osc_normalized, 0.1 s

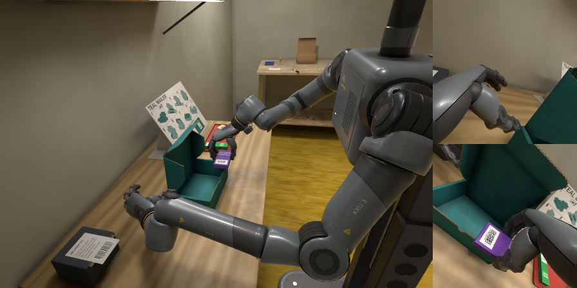R 494 -98 1002, 0 0 -100, 100 3 0, 51, tips 17 13 124, 27 80 124, 6 80 124, -16 80 121. L 681 148 994, 13 -90 -41, -98 -6 -19, 75, tips 17 -1 124, 28 -92 125, 6 -92 124, -17 -93 121. Base. Camera 317 686 1506, 22 -85 -49, -97 -22 -4

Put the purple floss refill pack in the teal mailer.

[0.065, 0.104, -0.010, -0.001, -0.001, -0.049, 0.25, 0.000, 0.000, 0.000, 0.000, 0.000, 0.000, 0.000, 0.000, 0.000, 0.000, 0.000, 0.000, 0.000, 0.000, 0.000, 0.000, 0.000, 0.000, -0.56, 0.000, 0.000, 0.000, 0.000, 0.000, 0.000, 0.000, 0.000, 0.000, 0.000, 0.000, 0.000, 0.000, 0.000, 0.000]
